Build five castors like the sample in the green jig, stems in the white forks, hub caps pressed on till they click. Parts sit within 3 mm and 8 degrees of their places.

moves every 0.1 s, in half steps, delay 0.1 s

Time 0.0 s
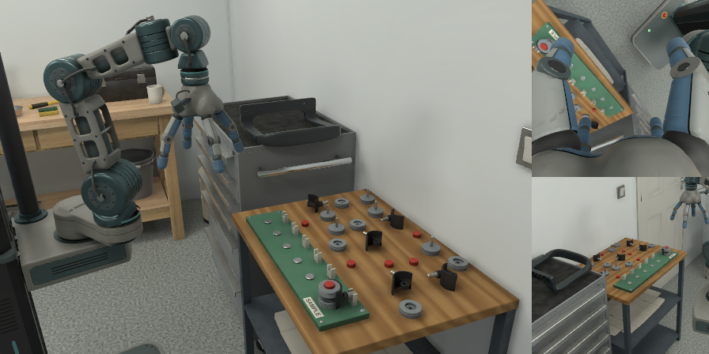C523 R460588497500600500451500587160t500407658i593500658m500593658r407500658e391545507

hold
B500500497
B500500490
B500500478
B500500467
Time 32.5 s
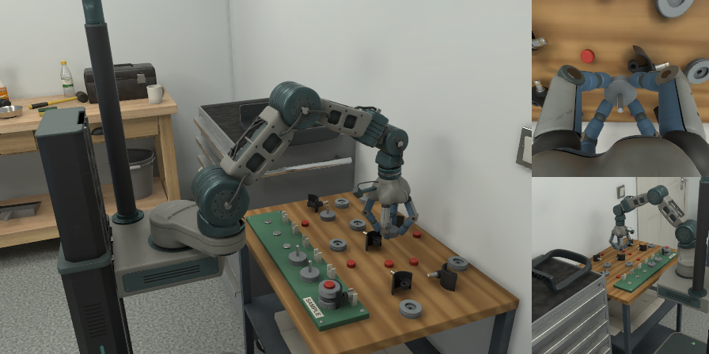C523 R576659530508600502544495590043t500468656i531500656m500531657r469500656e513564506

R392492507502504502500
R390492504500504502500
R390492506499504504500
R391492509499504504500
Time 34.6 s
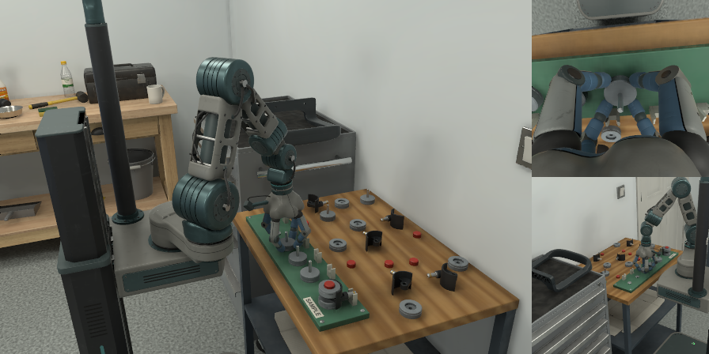C523 R508669535507600502552495585043t500468656i531500656m500531657r469500656e475548499

Rt500499500i501500500m500499500r501500500
Rt500498500i502500500m500502500r498500500
Rt500496500i504500500m500504500r496500500
Rt500494500i506500500m500507500r494500500
Rt500494500i506500500m500508500r493500500
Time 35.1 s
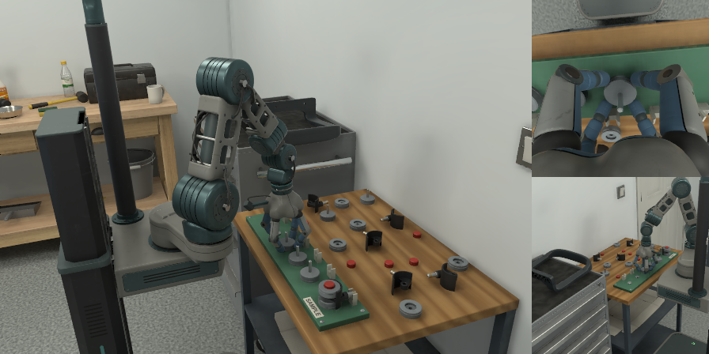C523 R508669535507600502552495585050t500465656i535500657m500534657r466500656e475548499

Rt500496501i505500501r495500501
Rm500503501
R500490500
R500470502
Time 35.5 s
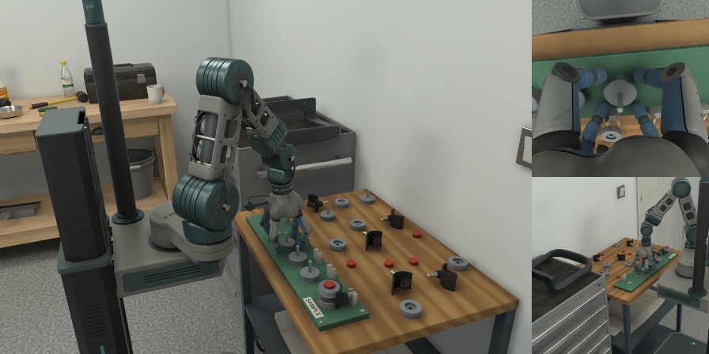C523 R508669535507600502552495585062t500460657i540500657m500541657r460500657e475548499

R507448509
R515430523500498500500
R529428543500494500500
R544442564498492500500
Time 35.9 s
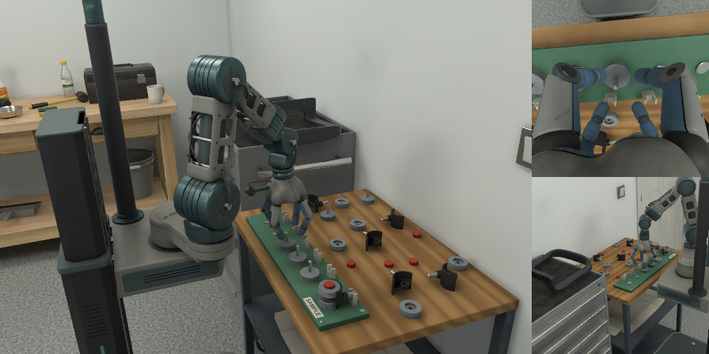C523 R510657538507600502551495586062t500460657i540500658m500541658r460500657e471546494

R558462580498490500500
R564482590500486500500
R564496592500484500500
R564504592500484500500
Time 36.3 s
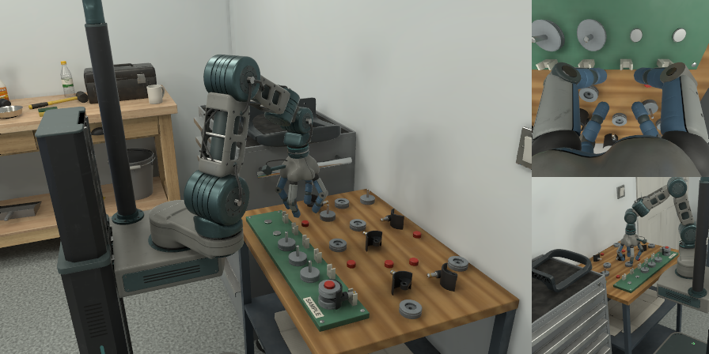C523 R522650555506600502543495590062t500460657i540500658m500541658r460500657e479547503

R564508593502484498500e555534574
R562512591502486498500e553536573
R559520587502488498500e553542573
R556530582502488498500e551538573
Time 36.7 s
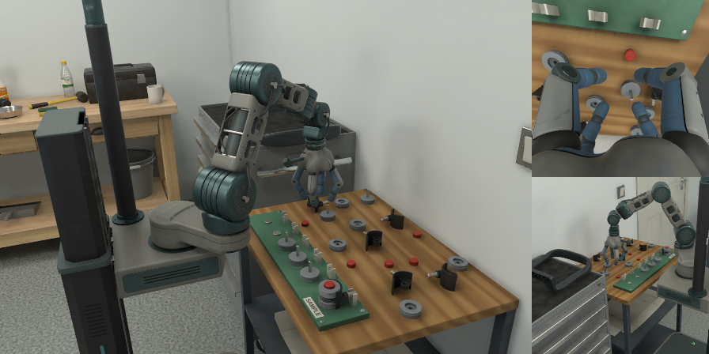C523 R534652571505600503534496594062t500460657i540500658m500541658r460500657e491554519

R543536562e541536559
R526536537500496498500
R512528516
hold
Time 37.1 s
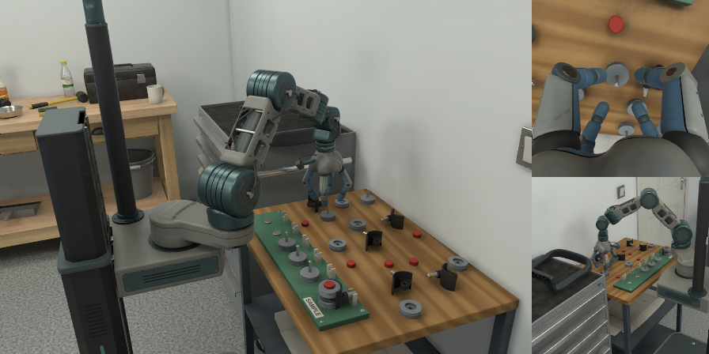C523 R543659585505600503528496596062t500460657i540500658m500541658r460500657e500561532

R502504500502500498500
R500500498
hold
hold
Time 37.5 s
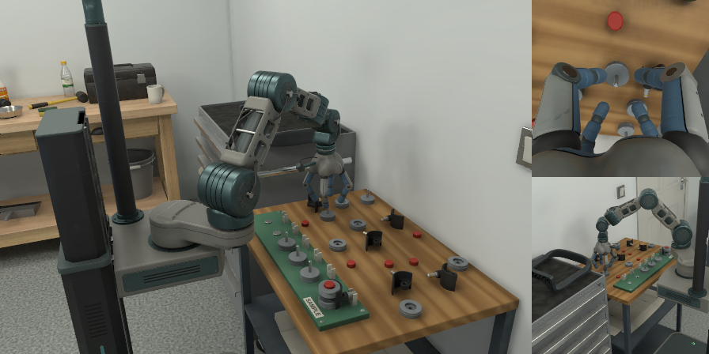C523 R544660585506600504528495596062t500460657i540500658m500541658r460500657e501562533

R501500492495500507500
R503502484492500511500
R504516488494500509500
R501532496
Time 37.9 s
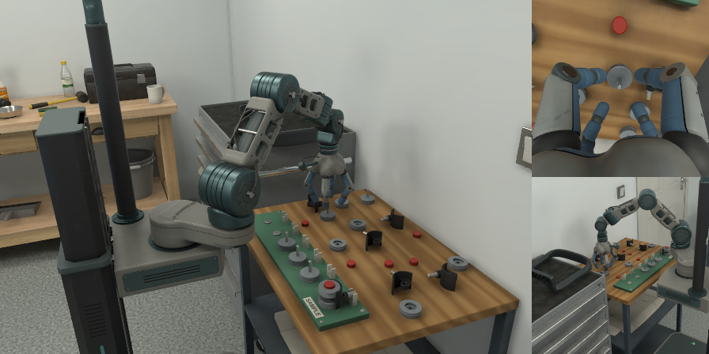C523 R544661584502600501528499596062t500460657i540500658m500541658r460500657e502562533

R500542500
R500544500
R500542498
R500536498
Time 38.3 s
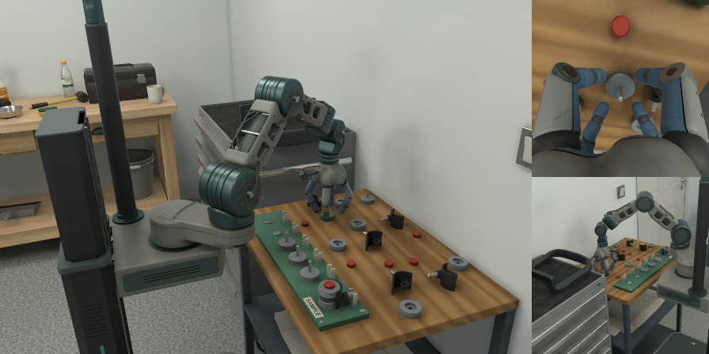C523 R544670583500600500528500596062t500460657i540500658m500541658r460500657e505566536

R500522500
hold
hold
hold
Rt500505500i495500500m500494499r505500500
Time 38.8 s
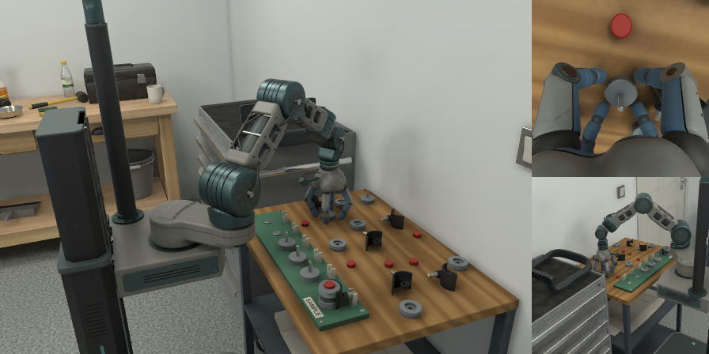C523 R544673583500600500528500596062t500460657i540500658m500541658r460500657e506568537

hold
Rt500505500i495500500m500494500r505500500
Rt500505500i495500500m500495500r505500500
Rt500503499i495500499m500496499r504500499
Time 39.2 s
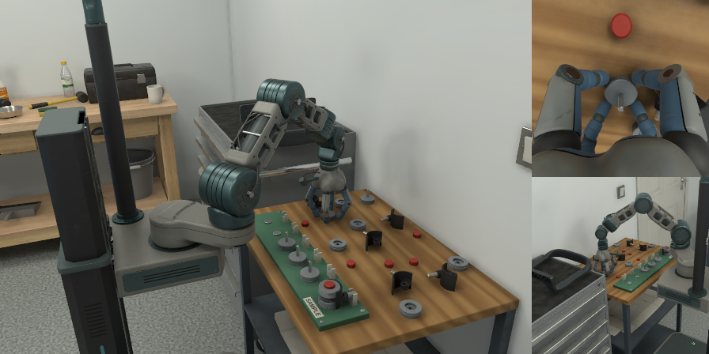C523 R544673583500600500528500596051t500465657i536500657m500535657r465500657e506568537

Rt500511496i484500494m500484494r516500494
Rt500516494i476500490m500476490r523500490
Rt500514495i478500491m500479491r521500492
R500490500
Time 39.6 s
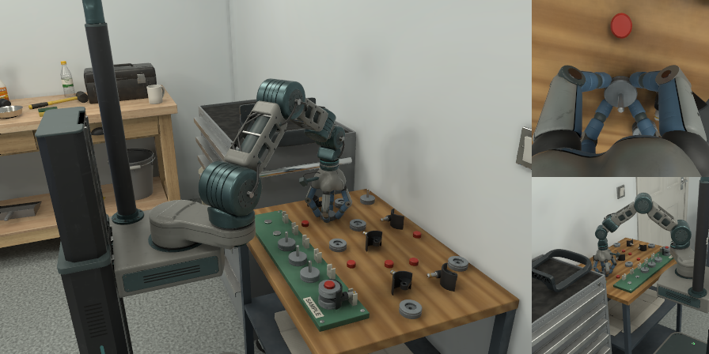C523 R544673583500600500528500596043t500469656i532500657m500531657r469500656e506568537

R498474500i480500492m500480492r519500493
R489456494500502500500t500512496i481500493m500481493r518500493
R475446482500504500500t500511496m500482493r517500493
R455448466500506500500i482500493
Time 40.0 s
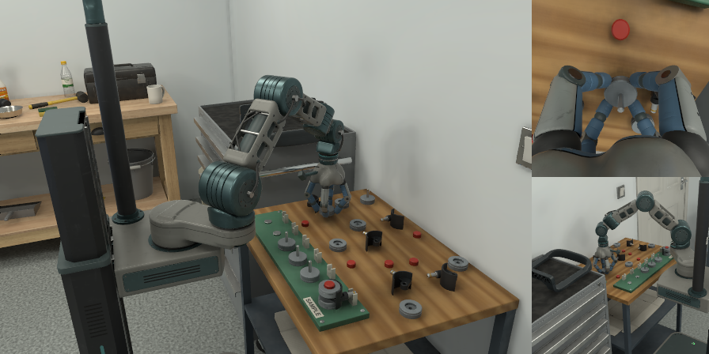C523 R542667582500600500529500596043t500469656i532500657m500531657r469500657e504565535

R435456453500510500500t500510496i483500493m500483493r516500493
R422466445500514502500m500484494r515500494
R418474442498516502500i484500494
R417484440498518502500t500509497e441472438
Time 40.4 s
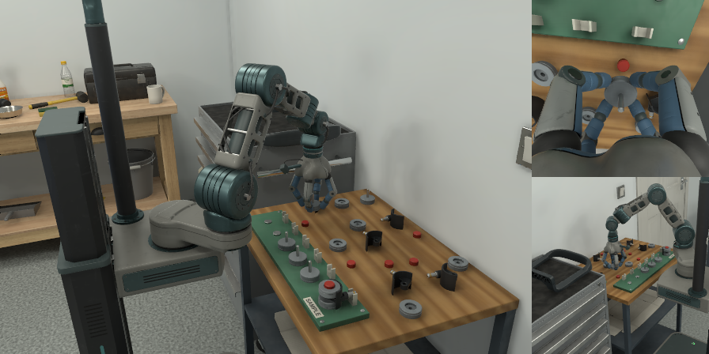C523 R528658572501600501537499593043t500469656i532500657m500532657r469500657e494556524

R415490439500518502500
R415498439500516502500
R418512444500514502500
R432528455498512502500
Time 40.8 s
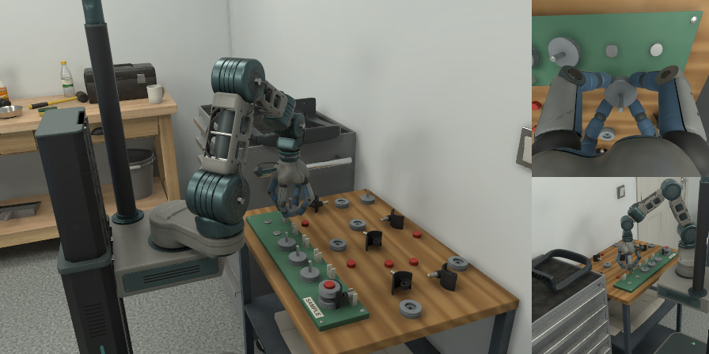C523 R511657560501600500548499588044t500469657i532500657m500531657r469500657e482550511

R455542466
R477544482500502502500i485500494m500485494r514500494
R489538492
R496528497
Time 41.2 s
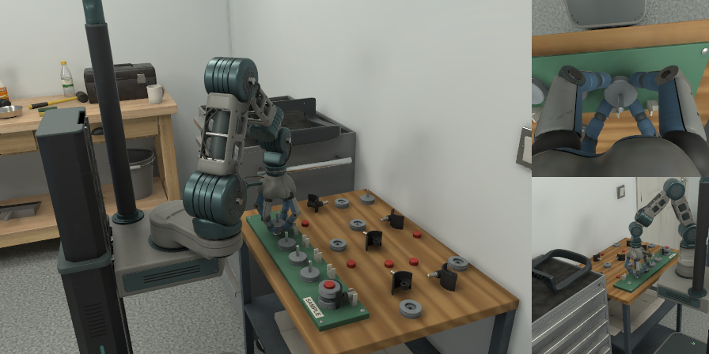C523 R502665554500600500552500586044t500469657i532500657m500532657r469500656e478549508

R500524500
R502516502
R500506500
R500500500
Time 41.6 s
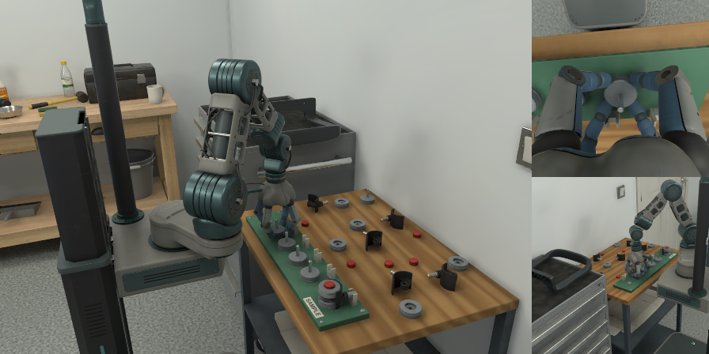C523 R502670554500600500551500586043t500469657i532500657m500531657r469500656e480550512

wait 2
Rt500507498i488500496m500488496r511500496
Rt500502499i496500499m500496499r504500499
Rt500499500i501500500m500501500r499500500
Rt500497500i503500500m500503500r497500500
Rt500495500i505500500m500505500r495500500
Rt500493500i507500500m500507500r492500500
hold
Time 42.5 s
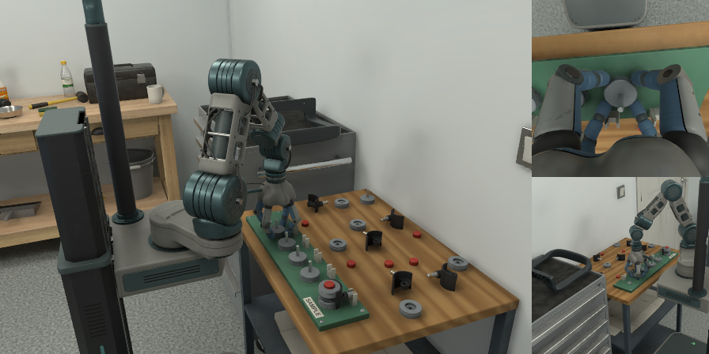C523 R502670554500600500551500586052t500464657i536500657m500535657r465500657e480550512

hold
R500498500
R500488500
R500480500
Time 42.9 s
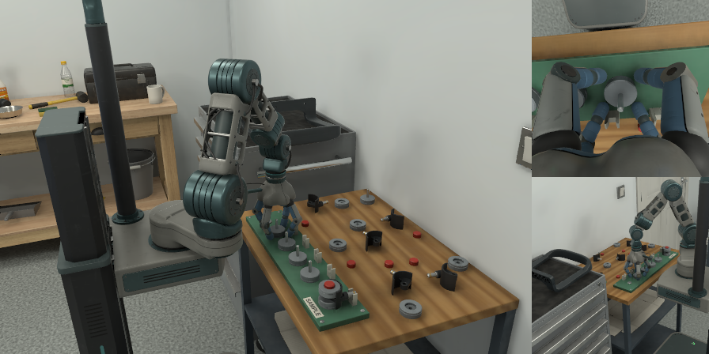C523 R502670554500600500551500586061t500460657i540500657m500540657r460500657e480550512

R500484500
hold
hold
hold
R500480500t500487500i512500500m500513500r488500500
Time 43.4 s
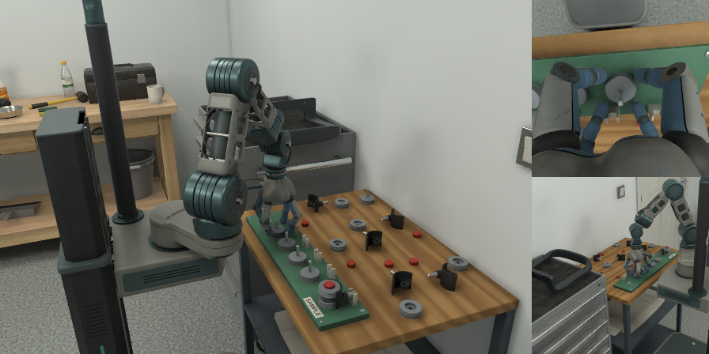C523 R502667554500600500551500586061t500460657i541500657m500540657r459500657e479549510

R502462502
R515456510
R531462523i505500500
R556470544
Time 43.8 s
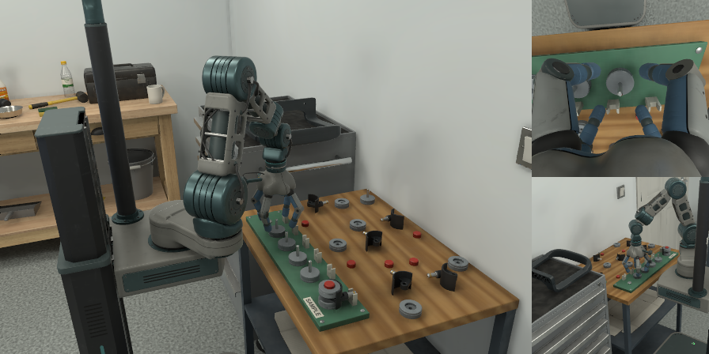C523 R503660555500600500551500586084t500448657i551500657m500551657r449500657e477548507

R576480559
R588490567
R590496569e557530562
R590498569e555540560
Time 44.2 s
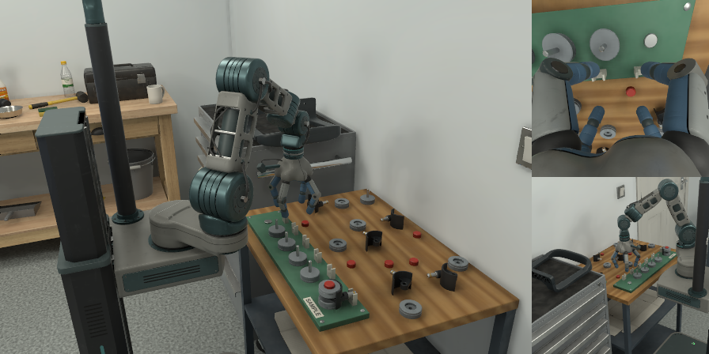C523 R515656564500600500551500586086t500447657i552500657m500553657r448500657e486551515

R590500569e556538564
R590502569e558536566
R589502573e556538566
R590502569e558546566
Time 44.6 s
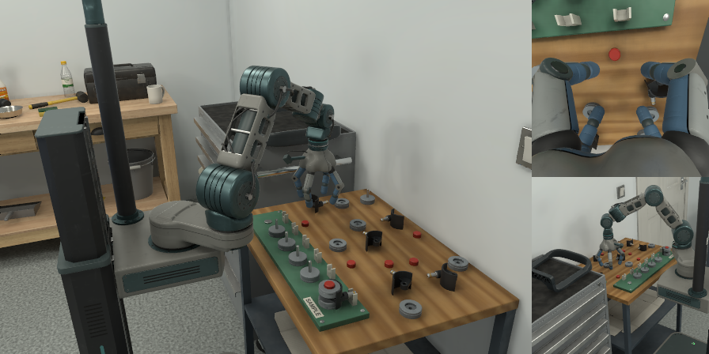C523 R537655580499600499551501586087t500447657i553500657m500553657r448500657e498559529

R590502569
R592504572
R590504571
R586510567
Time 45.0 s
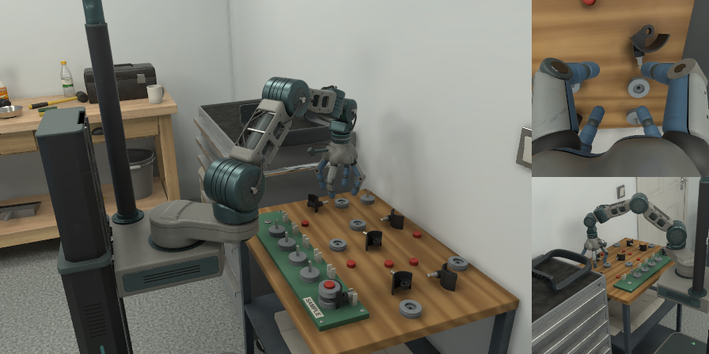C523 R556656595499600499551501586087t500447657i553500657m500553657r448500657e511569544

R579514562
R557520546
R534522530
R516514513
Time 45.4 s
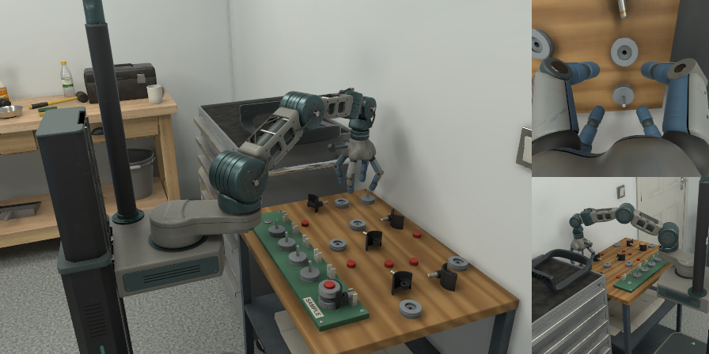C523 R572659607499600499551501586087t500447657i553500657m500553657r448500657e521582558

hold
hold
hold
R500516500
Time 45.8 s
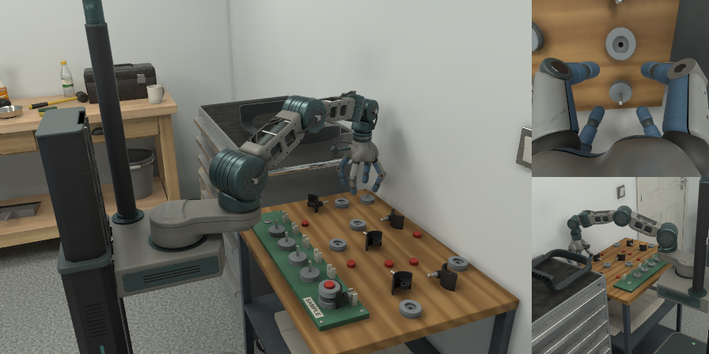C523 R574660609500600500552500586087t500447657i553500657m500553657r448500657e522584560

R498534502
R498544500
R500544500
R500540500
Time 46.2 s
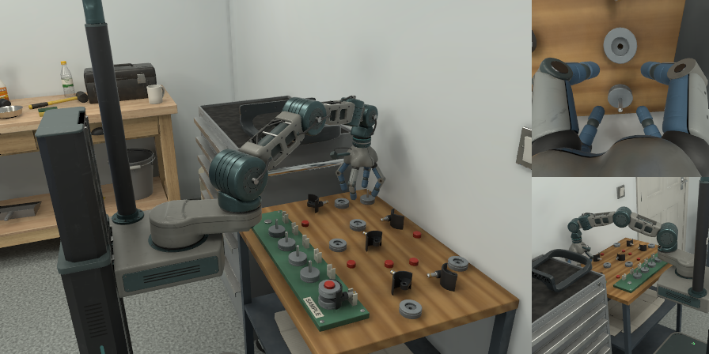C523 R574665609500600500552500586087t500447657i553500657m500553657r448500657e522586560

R500536500e504520501
R498522500e501514496
hold
hold
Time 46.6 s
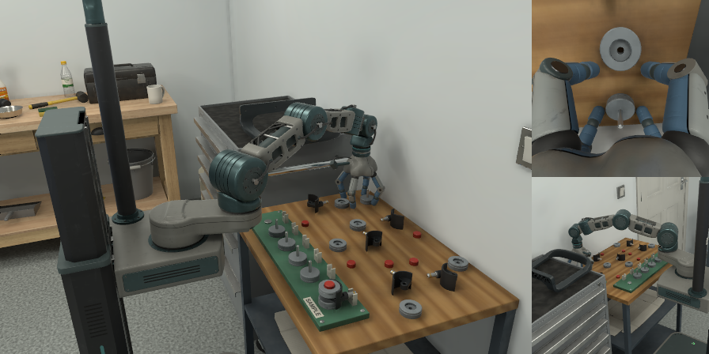C523 R574673609500600500552500586087t500447657i553500657m500553657r448500657e523590561

hold
Rt500501500i499500500m500490500r509500500
hold
hold
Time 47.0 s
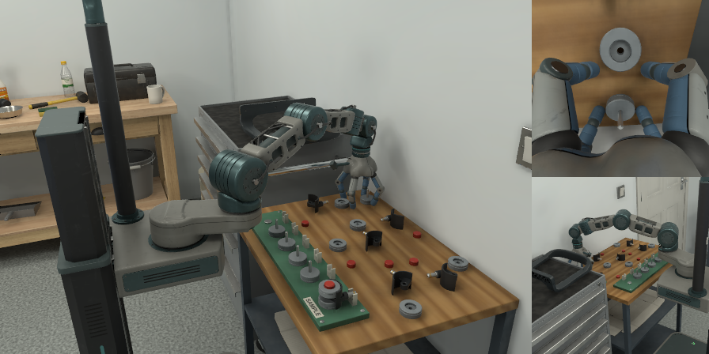C523 R573673609500600500552500586083t500447657i552500657m500549657r451500657e523590561

Rt500501501m500495500r505500501
Rm500494500r507500501
Rm500491500r508500501
Rm500489499r510500500
Rm500488499r511500499
R500502500m500487497r513500497
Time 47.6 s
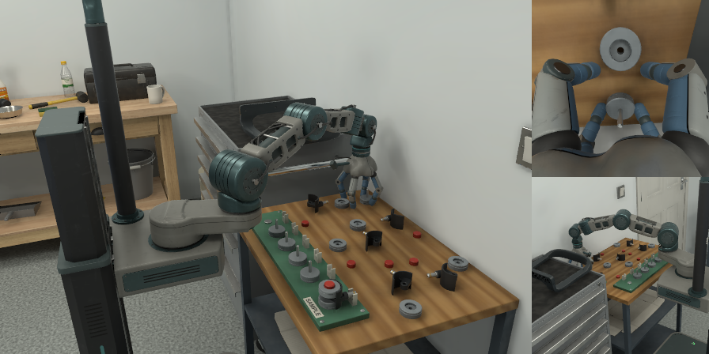C523 R574673609500600500552500586077t500448658i552500657m500544659r455500659e523590561

Rr511500497
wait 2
R500484500
R494464497
R477446490
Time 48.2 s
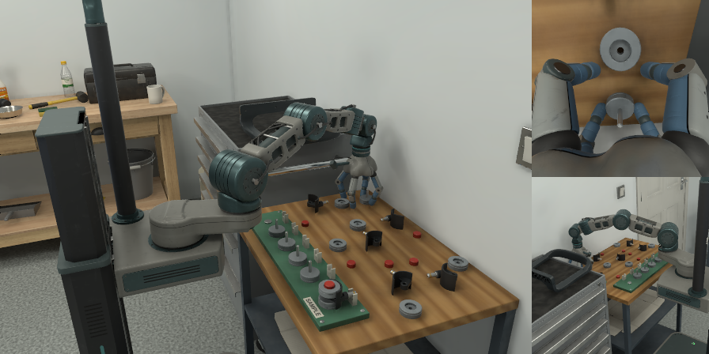C523 R573672609500600500552500586076t500448658i552500657m500544658r455500659e523589561

R455442478
R430450468
R413464462
R404476458
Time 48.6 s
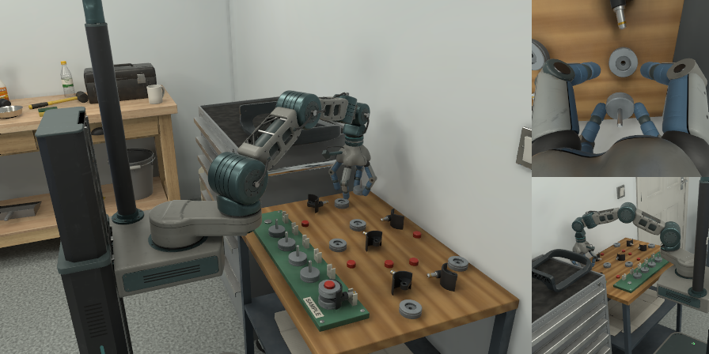C523 R565661605501600500552500586076t500448658i552500657m500544658r455500659e517578554

R402484456e443448442
R402488456e444456444
R400490453
R400492455
